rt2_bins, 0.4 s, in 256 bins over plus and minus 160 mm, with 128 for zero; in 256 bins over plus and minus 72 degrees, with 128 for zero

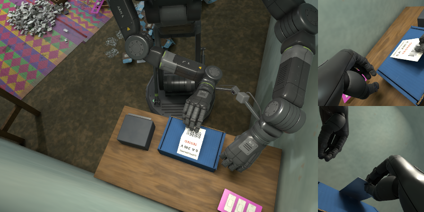R 524 85 143, 85 -31 -42, 38 -19 90, 0, tips 16 42 124, 22 52 126, 5 53 125, -12 49 120, -28 49 109. L 610 186 154, -6 -11 -99, -72 70 -3, 13, tips 15 -33 125, 21 -61 125, 4 -61 125, -13 -62 122, -28 -64 109. Base. Camera 763 60 865, -41 -13 -90, -4 99 -13

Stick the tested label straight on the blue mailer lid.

0 123 129 113 135 148 129 255 128 128 128 128 128 128 128 128 128 128 128 128 128 128 128 113 69 117 128 128 116 221 128 128 128 128 128 128 128 128 128 128 128 128 128 128 128 128 128 128
